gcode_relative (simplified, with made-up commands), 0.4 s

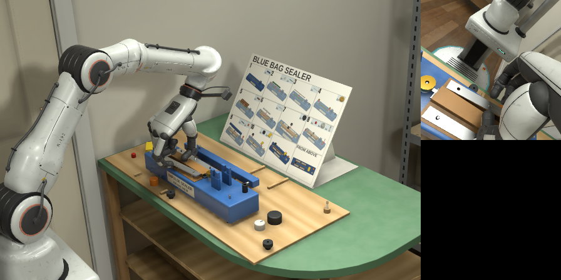R 550 102 80, -1 0 -100, -100 -4 1, 15, tips 24 39 154, 25 90 157, 9 62 103, -14 58 87, -31 57 79. Base. Camera -321 -1293 960, 52 73 -44, 80 -60 -5

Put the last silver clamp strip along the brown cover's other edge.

G91 G1 X-0.7 Y-0.2 Z7.4 A0.0 B0.0 C0.0 S11.6
M100 (thumb) -0.1 3.0 -0.1
M100 (middle) 0.0 0.0 1.3
M100 (ring) 0.1 0.0 3.8
M100 (little) -0.4 -0.1 2.8
